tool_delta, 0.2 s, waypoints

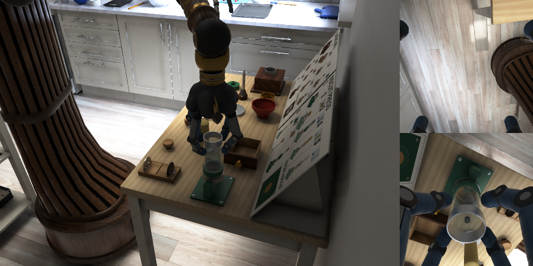R 21 523 705, 0 100 0, -75 1 66, 62, tips 0 -41 179, 41 0 179, 0 41 179, -41 0 179. L 36 434 1639, 0 100 0, 29 0 -96, 195, tips 0 110 179, 110 0 179, 0 -110 179, -110 0 179. Base. Camera 1576, -2 57 82, 100 3 0

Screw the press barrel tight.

R500500500500500453501t500499500i500500500m500501500r499501500 L500500500 B500500500
